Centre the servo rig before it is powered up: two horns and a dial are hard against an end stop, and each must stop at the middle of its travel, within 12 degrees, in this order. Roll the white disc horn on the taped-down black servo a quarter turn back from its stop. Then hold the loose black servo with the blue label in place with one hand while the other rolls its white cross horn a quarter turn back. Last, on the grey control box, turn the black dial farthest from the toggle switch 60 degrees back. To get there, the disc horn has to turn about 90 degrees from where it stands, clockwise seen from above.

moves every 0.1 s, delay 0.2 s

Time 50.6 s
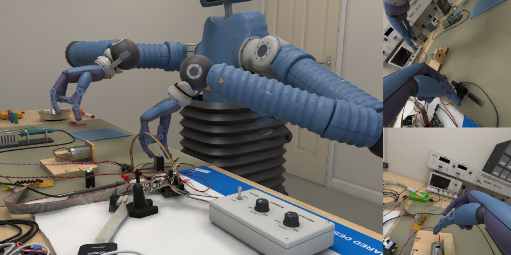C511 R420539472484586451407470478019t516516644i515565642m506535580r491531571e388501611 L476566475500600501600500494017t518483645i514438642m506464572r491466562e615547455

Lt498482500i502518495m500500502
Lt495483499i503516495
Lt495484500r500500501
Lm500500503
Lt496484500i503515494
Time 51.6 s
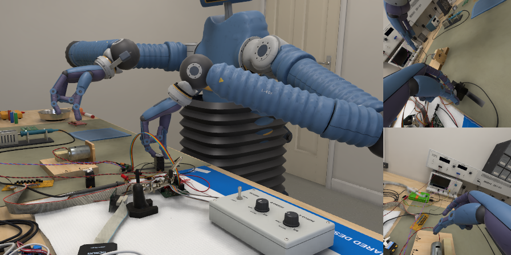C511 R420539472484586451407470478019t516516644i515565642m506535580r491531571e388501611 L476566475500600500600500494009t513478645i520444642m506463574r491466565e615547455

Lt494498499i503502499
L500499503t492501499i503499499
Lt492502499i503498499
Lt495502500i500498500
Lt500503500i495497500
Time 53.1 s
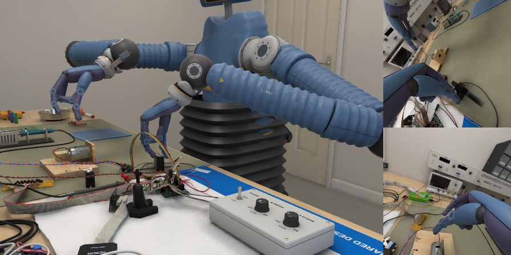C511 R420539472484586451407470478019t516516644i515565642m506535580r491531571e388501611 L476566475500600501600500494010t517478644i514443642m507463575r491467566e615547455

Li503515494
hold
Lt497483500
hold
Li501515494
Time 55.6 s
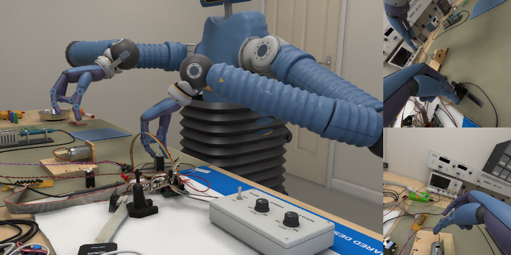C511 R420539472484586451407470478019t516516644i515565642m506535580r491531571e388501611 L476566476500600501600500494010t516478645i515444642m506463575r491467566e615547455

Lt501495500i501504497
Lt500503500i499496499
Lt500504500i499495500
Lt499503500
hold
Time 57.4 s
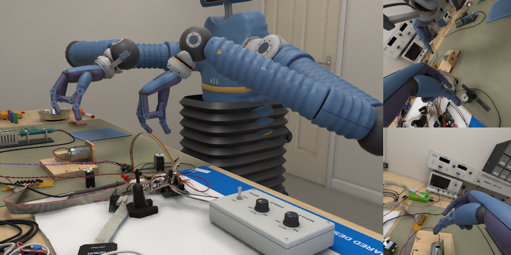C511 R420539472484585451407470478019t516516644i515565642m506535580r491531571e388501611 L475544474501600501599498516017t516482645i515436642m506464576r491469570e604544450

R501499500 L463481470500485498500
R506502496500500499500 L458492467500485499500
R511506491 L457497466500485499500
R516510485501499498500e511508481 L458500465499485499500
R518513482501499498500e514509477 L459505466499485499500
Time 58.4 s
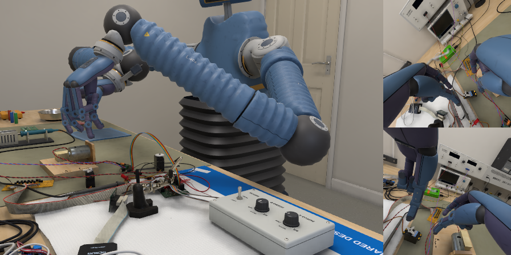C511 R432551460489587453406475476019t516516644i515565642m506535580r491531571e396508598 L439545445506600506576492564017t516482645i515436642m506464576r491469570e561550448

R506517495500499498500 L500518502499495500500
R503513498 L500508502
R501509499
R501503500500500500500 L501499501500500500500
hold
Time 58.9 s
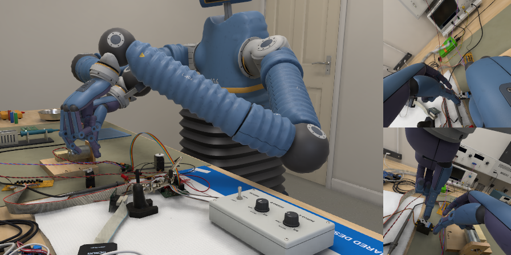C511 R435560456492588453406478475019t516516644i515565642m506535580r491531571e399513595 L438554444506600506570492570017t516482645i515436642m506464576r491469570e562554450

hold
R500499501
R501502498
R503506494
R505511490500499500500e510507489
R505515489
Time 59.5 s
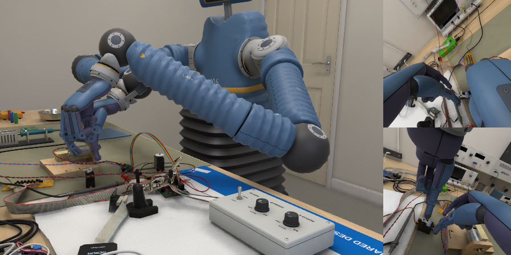C511 R435562455492588453406478475019t516516644i515565642m506535580r491531571e400516594 L439554444506600506570492570017t516482645i515436642m506464576r491469570e562554450

R503514492
R502513497e507522496
R501509500e505524498
R501507501e504521500
Re504513499
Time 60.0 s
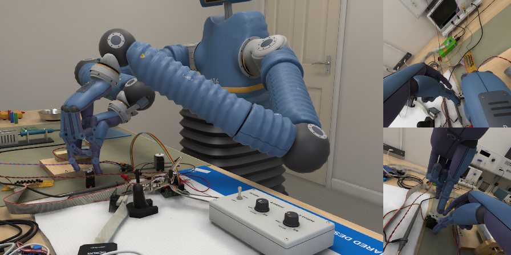C511 R437570451493588453406478474019t516516644i515565642m506535580r491531571e403523591 L438554444506600506571492570017t516482645i515436642m506464576r491469570e562554450

hold
Rt498501500
hold
Rt499502500i500498500
R500498501t499505500i500495500
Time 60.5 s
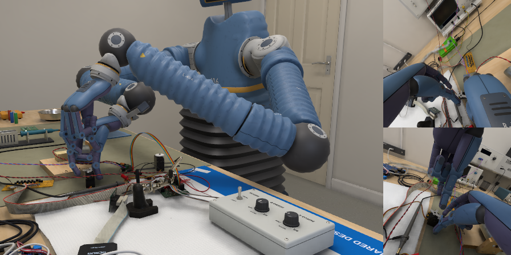C511 R437571451493588453406478474019t516516644i515565642m506535580r491531571e404525591 L439554444506600506570492570017t516482645i515436642m506464576r491469570e562554450

Ri500495500
Rt499500500i500494500
Ri500494500
Ri500494500
Ri500494500
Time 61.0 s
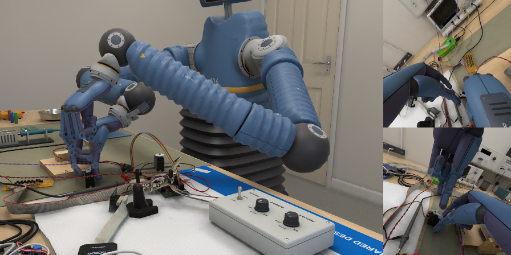C511 R437571451493588453406478474015t516518645i515560643m506535580r491531571e404525591 L439554444506600506571492570017t516482645i515436642m506464576r491469570e562554450

Ri500498499
Rt499508501i501493497m500499499r500500498
Rt499516501i501486494m500500496r500500496
Rt500521500i502482492
Rt499517500m501500496r500500496
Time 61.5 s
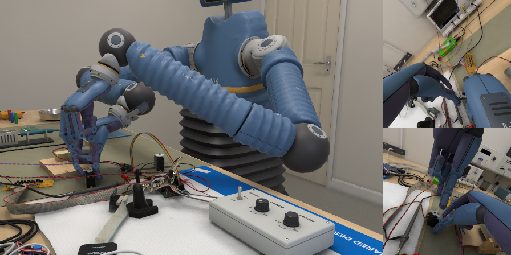C511 R437571451493588453406478474012t516518645i515555642m506535580r491531569e404525591 L438554444506600506571492570017t516482645i515436642m506464576r491469570e562554450

Rt500516499i503481491m501500496r500501496
hold
Ri502481492m500500496r500501497
Rt499516500m500500496r500501497 Lt499499500i500501500m500502504
L500503501t499500500
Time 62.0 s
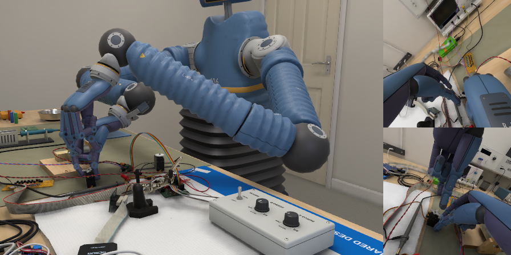C511 R437571451492588453406478474009t517522645i515555642m507537577r491532563e404525591 L438554444506600506571492570017t516482645i515436642m506464576r491469570e562554450

Rt499515500m500500496r500501497 L500509500t499496500i501504499m500502502r500500499
L500515500500501500500t499499500i500501500m500501503r500500501
Rm500500496r499502498 L500517500500502500500t499496500i500502501r500500501
L501516501i500502500m501501501r500500499
Rm500500496 L500513501t499500500i500501500m501501502r500500499
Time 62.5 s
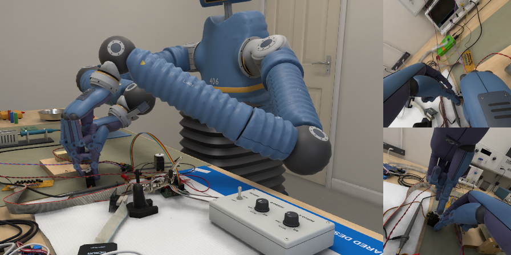C511 R437571451492588453406478474009t516522645i514555643m506537574r491534559e404525591 L438559444506600506571492570014t516481645i515438642m506465578r491469571e564555450

L500509501i499501500
L500506501500501500500t498496500i500504499m500501500r500500499
Rt498515499i504480491m500500496 Lt498499500i500500499m500501502r500500501
Lt498500500i500499500
Lt498497500i500502500m500501500r500500499
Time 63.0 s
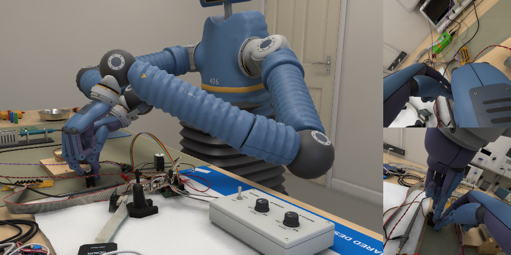C511 R437571451493588453406478474009t516522645i514555642m506537571r490535558e404525591 L438566444506600506572491569011t517479645i515442642m506465578r491469569e566558451

Lm500500497r500500496
Lt498500499i500500501m500500502r500500501
Lt498498499i499502500r500500502
Lt499496500i500505500
Lt499495500
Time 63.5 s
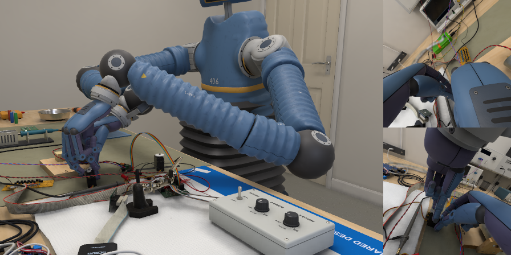C511 R437571451492588453406478474010t515522645i516555643m506538569r490535558e404525591 L438566444506600506572492569011t516479644i515441642m506465578r491469569e566558451

Lt498495500i500505500
Rt500515500m501499497 Lt499496499i500505500
Lt499501500i500505500
Lt499497500i500503498m500501501r500500499
Li501503497m500501498r500499497
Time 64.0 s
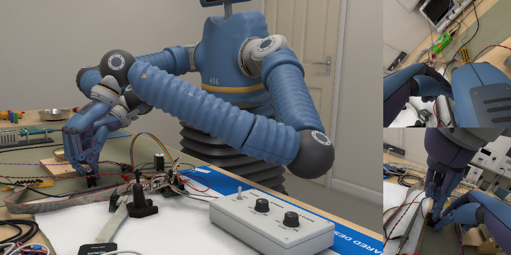C511 R437571451492588453406478474009t516522645i516555643m507538569r490535558e404525591 L438566444506600506572492569004t516475644i515448643m506465579r491469570e566558451

Lt499494500i501504498m501500496r500500496
Li500504499r500500496
Lm500500496r500499497
hold
L500499501500499500500r500499499
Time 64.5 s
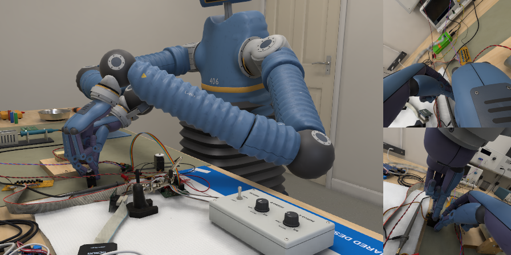C511 R437571451492588453406478474009t516522645i516555643m507538569r490535558e404525591 L438566444506600506572492569003t517474644i515449642m506464577r491468565e566558451

L500499501500494500500m501501497e501494497
L501498502500487500500e501485493
L501498502500480500500e500477490
L501498501500474500500e496471489
L501498501499471500500e493471489
Rt501515500 L501499501499470500500e488476492
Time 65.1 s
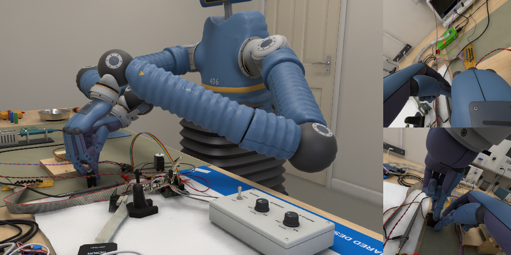C511 R437571451492588453406478474009t516522645i516555643m507538569r490535558e404525591 L439566444505600507555491583002t516474644i515449642m506464575r491467564e566549447

Ri501481492 L501499501500471500500e486476493
L501498501500471500500e484478495
L501499502500470500500i501504498r500500499e483479496
L500499502500470500500t500494500i501505498m500500496e482476496
L500499502500471500500r500499498e482472496
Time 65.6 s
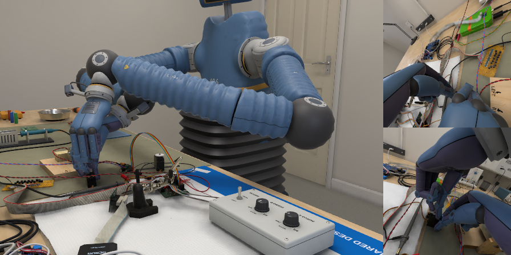C511 R437571451493588453406478474009t515522645i514555643m507538569r490535558e404526591 L439566444500600508510492599003t516475644i515450642m506464575r491467564e561538444

L501499502500471499500t500493500i500506498r500499498e482470496
L501498503501471499500m501500496r500499498e482462496
L500499502500472500500r500499498e482457497
L500498502500477500500e485464499
L501498502500483500500e488475500
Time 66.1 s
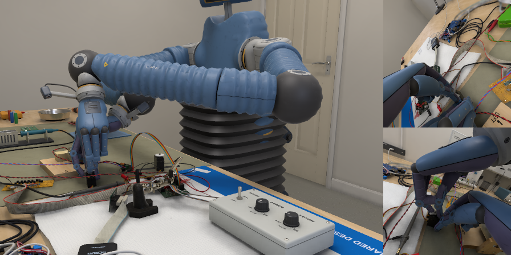C511 R437571451493588453406478474009t516522645i514555643m507538569r490535558e404526591 L439566444496600507458492590002t515474644i515450641m506464575r491466561e552521442

L500499502501490500500
Lt500495500i500505498
Lt500494500i501505498
Li501506498
L500498502m500500496
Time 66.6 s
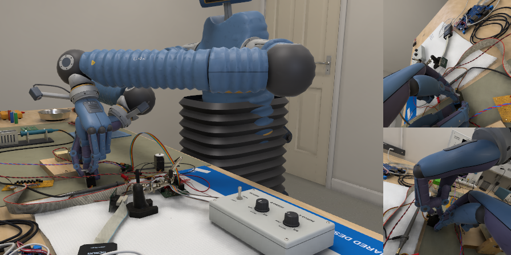C511 R437571451493588453406478474009t516522645i514555643m507537569r490535558e404526591 L439566444494600506435491576002t516474644i515450641m506464574r491465560e548509441

L500498501500500500500
L500498501
hold
Lm500500496
Rt499514500
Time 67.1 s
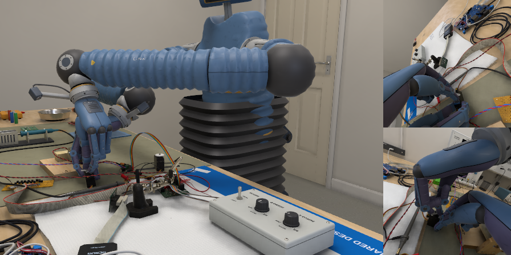C511 R437571451493588453406478474009t516522645i514555643m507537568r490535558e404526591 L439566444494600506435491575001t516474644i515451641m506463572r491465560e548509441

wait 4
Rt499507500i502490496m500500499 Lt500497500i500503499m500500498
Rt500501500i500499500m500500499 Lt500501500i500501500m500500499
Rt500499500i500501500m500500499 Li500499500m500501500
Lt500501500m500501500
Rt500499500i500500499 Lt500501500i500499500m500500499
Rt499498500i500500499 Lt499502500i500499500
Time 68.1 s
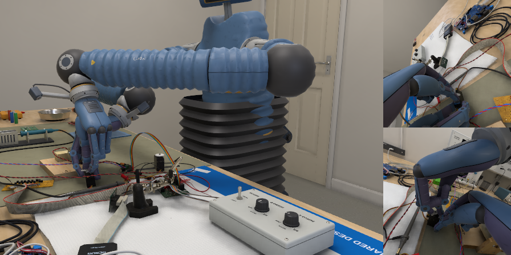C511 R437571451493588453406478474011t517521645i514557643m507537569r490535558e404526591 L439566444494600506435491576003t517475644i515449642m506464572r491465560e548509441

Rt499494500i500504499m500499500r500500501 Lt499505500i500494500m500499500r500500501
Rt498491499i500509499m500497504r500498506 Lt499509500i500486500m500501504r500502505
Rt498491499i501508500m500500505r500498506 Lt499511500i500481500m500502505r500502506
Rt498494499i501504500m500499508r501499507 Lt499511499m501502505r500502506
Rt499500499i501500500r501498506 L501497501t498508499m501501504r500502505
Rt499503500m500498505r501498505 Lt498503500i499498501
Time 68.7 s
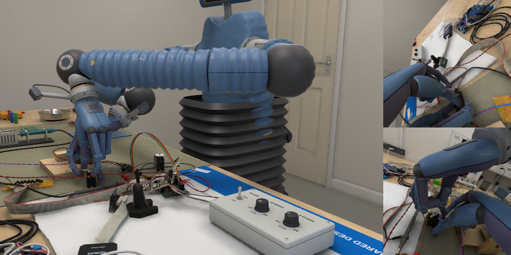C511 R437571451493588453406478474025t516511644i515566642m506536572r491534564e404526591 L439566444494600506435491576022t517485645i515432641m506466575r491467565e548509441

Rt499505500m500499504 Lt498501500m500500503r500500502
Rt499504500 Lr500500501
Rt499504500r500500501 Lm500500503
hold
hold
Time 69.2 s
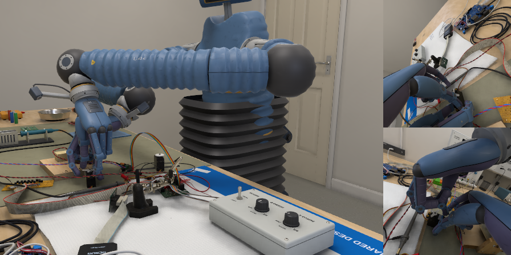C511 R437571451493588453406478474022t516514644i515566642m506535578r492531570e404526591 L439566444494600506435491576027t517490644i514428642m506466577r491469570e548509441

Lm500499503
hold
hold
R500494501t499502500 L500492502500502500500e498495500
R500485501 L499480502499506500500e498480500
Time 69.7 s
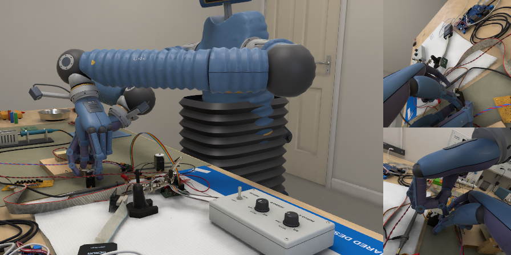C511 R437571451493588453406478474021t516515644i515566642m506536578r492532570e404526591 L439566444494600506435491576028t516490644i514428642m506466579r491469570e548509441

R501475502 L499465502499510500500e501462500
R501466502 L501451501499514500500e507447501
R500464502 L508448496499516500500e516444502
R499461502e501491497 L517450490499516500500e528455502
R498462505e498484500 L528461482499516500500e540477500
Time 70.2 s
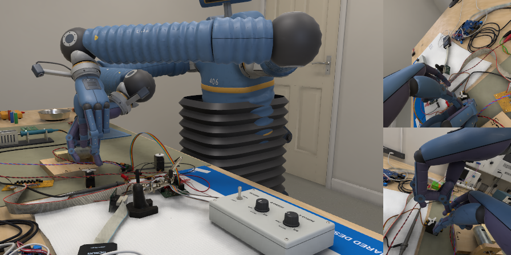C511 R437561451493588453406478474020t516516644i515566642m506536578r492532570e403521591 L439550444495600506449493586028t516490644i514428642m506465579r491469570e550494441

R495465509e494480504 L538476475499516500500e550497498
R490467515e489482512 L543487471499516500500e556507499
R486474522e486491517 L545494471499517500500e558512500
R482479527e483494522 L545496472499517500500e558514502
R480484530e482497525 L545497471499516500500e557516505
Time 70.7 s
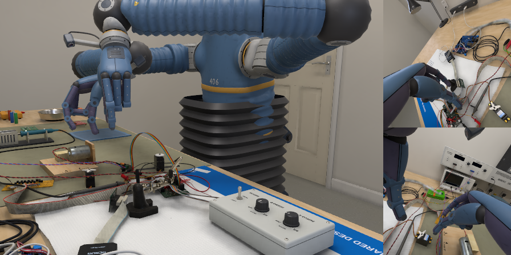C511 R434543455492588453406478474020t516516644i515566642m506536578r492532570e400511594 L457536431497600505477494597028t516490644i514428642m506465579r491469570e574482441

R480487531e483498526 L545498471499516500500e555520507
R480488531e483498528 L545498470499516500500
R482490528e486498524 L546498470499516500500
R485492523e490500518 L546498470499516500500
R489493517e492500515 L546498470499516500500
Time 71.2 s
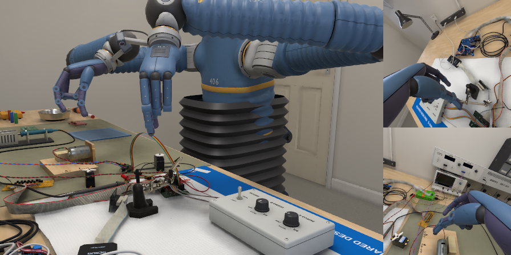C511 R423536472492588453406478474020t516516644i515566642m506536578r492532570e388508611 L484536413499600504510496599028t516490644i514428642m506465579r491469570e610493446

R492494513 L545497470499516500500
R496496509 L545498471499517500500
L545498471498517501500
R499498502 L546498470498516501500
L545500471499516500500
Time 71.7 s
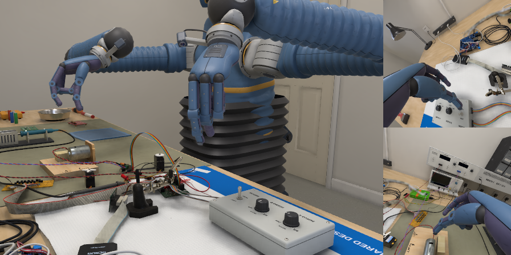C511 R419534478493588453406478474020t516516644i515566642m506536578r492532570e385507617 L508536396500600503540498592028t516490644i514428642m506465579r491469570e634502455

L543505471499516500500
L540513470499516500500
L533519473499515500500
L524522480499513500500e506507506
L515520487499509500500
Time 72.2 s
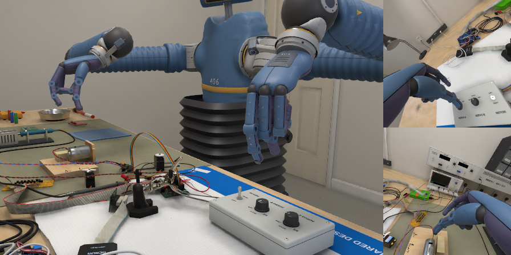C511 R419534478493588453406478474020t516516644i515566642m506536578r492532570e385507617 L528541381500600501562499578028t516490644i514428642m506465579r491469570e645506462

L508516492499506500500
L504509496499504500500
L502503499
hold
hold
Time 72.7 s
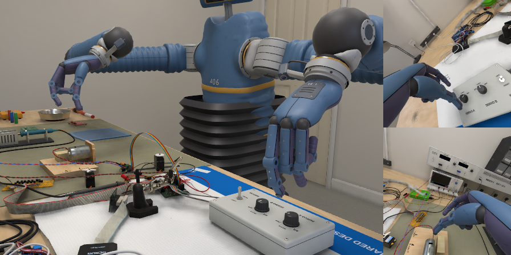C511 R419534478493588453406478474020t516516644i515566642m506536578r492532570e385507617 L534550375500600500573500569028t516490644i514428642m506465579r491469570e648508465

hold
hold
hold
L499497502
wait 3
L501506502t499497500i501504500
L501516502t499495500i501506500
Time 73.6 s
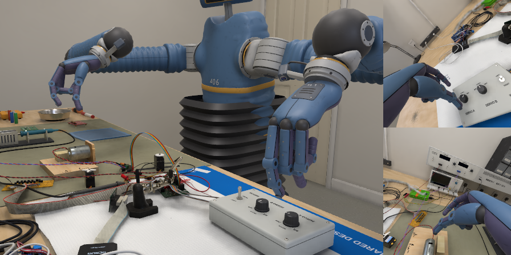C511 R419534478493588453406478474020t516516644i515566642m506536578r492532570e385507617 L534550375500600500572500569028t516490644i514428642m506465579r491469570e648508465

L502521502i500506500
L502520503t499495500i500506500
L502516503t499495500i500506500
L501511502t499495500i500506500
Lt499495500i500506500
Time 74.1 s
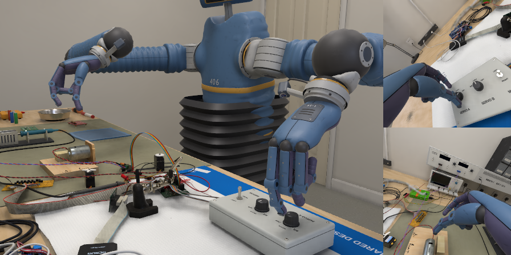C511 R419534478493588453406478474020t516516644i515566642m506536578r492532570e385507617 L534559375501600500572500569020t516485644i515435643m506465580r491469570e649509465

L500500501t499495500i500506500
Lt499500500i500506500
L500498501500501500500t498500500i499506500
Li499506499
Lt499493500i501506497m500501500
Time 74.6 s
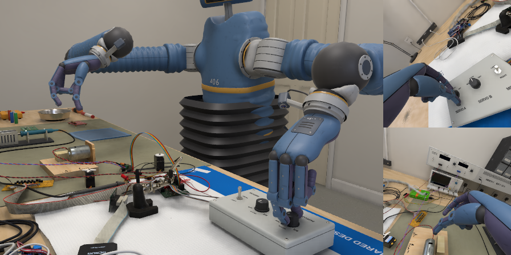C511 R419534478493588453406478474020t516516644i515566642m506536578r492532570e385507617 L535562375500600500572500569012t517482644i515444643m506465580r491469570e650509466

L501498502t499485500i502512494m500501497r500499497
Lt500477500i503519491m500500496r500500496
Lt500477500i503520491m501500496r500500496
Lt500477499i503521490m501500496r500499496
Lt499481500i502519492m500500496r500499496
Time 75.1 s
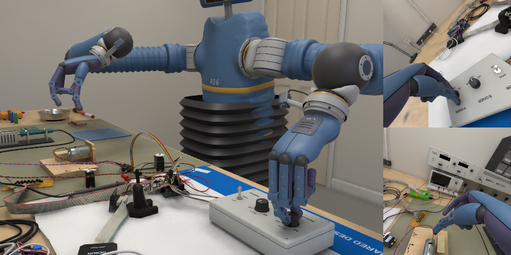C511 R419534478493588453406478474020t516516644i515566642m506536578r492532570e385507617 L534562375500600500573500568009t516479645i515447642m506464577r491468567e650509466

Lt499490500i501512495m500500496r500499497
Lm500500496r500499497
Lm500500496r500499497
Lm500500496r500499497
Lm500500496r500499498
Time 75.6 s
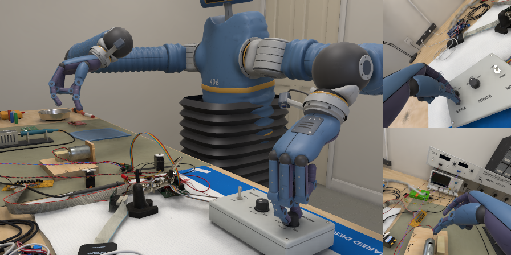C511 R419534478493588453406478474020t516516644i515566642m506536578r492532570e385507617 L535562375500600500573500568010t517480645i515446642m506463575r491467562e650509466

L500498501500496500500m500500496r500498498
L500498501500491501500
L501498501500484500500t499489500m501499496
L501498501500476500500e495501497
L501498501500471500500
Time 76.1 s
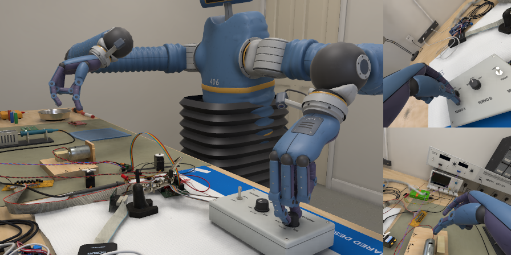C511 R419534478493588453406478474020t516516644i515566642m506536578r492532570e385507617 L535562375500600500567500575010t516480645i515446642m506463570r491464558e650508466

L501498501499470500500t500488500i501513495m500501497
L501498501499470499500t500485500i502515494
L501498501500470499500t500488500i502513495
L501498501500470500500t500485501i502515494
L501498501500471500500t500489500i501512495m500500497
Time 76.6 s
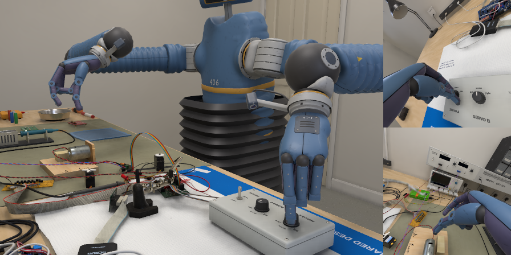C511 R419534478493588453406478474020t516516644i515566642m506536578r492532570e385508617 L535562375500600500525500597010t516479644i515446642m506463569r491464558e647508464

L501498501500474500500
L501498502500479499500
L501498502500487499500i501511496
hold
L500498501500499500500t500486500i501514494
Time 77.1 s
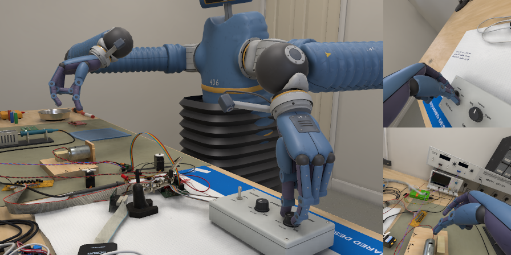C511 R419534478493588453406478474020t516516644i515566642m506536578r492532570e385508617 L535562375499600500477500597010t516480644i516446642m506462567r491464558e640506459

Lt500484500i501517493
Lt501481500i502519492
Lt501478500i503520491
Lt500486501i502513495m500500499
Lt500498500i500502499m500500499
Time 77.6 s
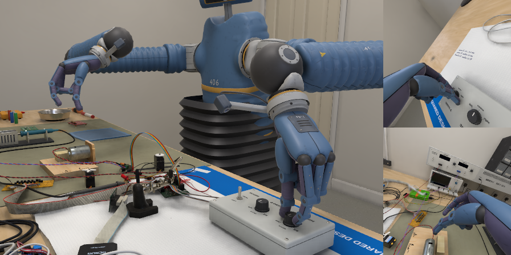C511 R419534478492588453406478474020t516516644i515566642m506536578r492532570e385508617 L535562375500600500472500596010t516479645i514447642m506462567r491464558e639505458

Lt500501500i500499500m500500499
Lt500501500m500500499
Lt500501500i500499500m500500499
Lm501500500
Lt499504500i500496500m501500500
Lt498509499i500490499m500500502r500502505
Lt498512499i501486500m500504506r500504508
Lt498511499i500487500m500501505r500504508
Lt499509499i500489500m500501508r500501507
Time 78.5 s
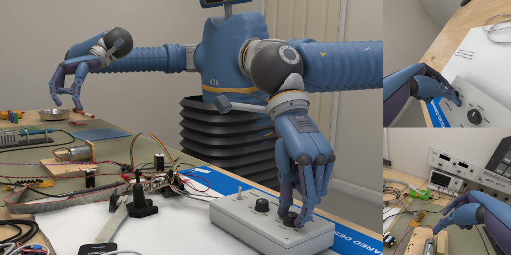C511 R419534478493588453406478474020t516516644i515566642m506536578r492532570e385508617 L535562375500600500472500596023t516488644i514437642m506463568r491466561e639505458

Lt499507499i500491500r500500505
Lt500503499m500502505r500500503
Lm500500503
Lt500498500
Lm500500502
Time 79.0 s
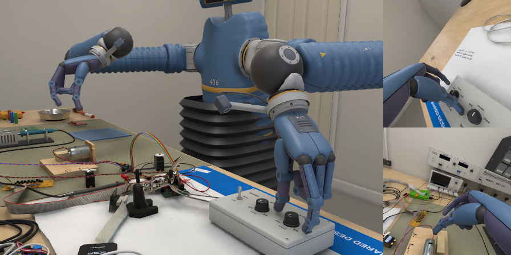C511 R419534478493588453406478474020t516516644i515566642m506536578r492532570e385508617 L535562375500600500472500596041t515500643i515421642m506465578r491468570e639505458

L501493502t499497501
L501483502
L501472502t500499500
L504461504
L507457506
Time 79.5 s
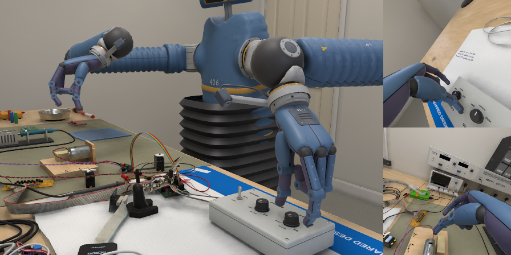C511 R419534478493588453406478474020t516516644i515566642m506536578r492532570e385508617 L535556375499600500472500596039t515497644i515421642m506465580r491468570e639505458

L510462507
L510471507
L509480507
L506486505
L503492503
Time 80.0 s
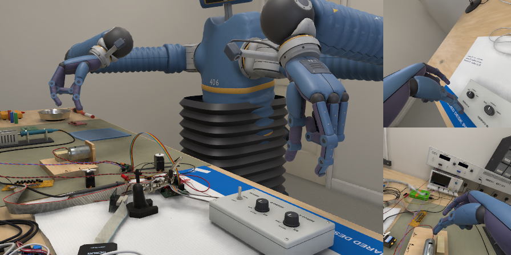C511 R419534478493588453406478474020t516516644i515566642m506536578r492532570e385508617 L539541378499600500472500596039t515497643i515421642m506465580r491468570e641505460

hold
hold
hold
hold
hold
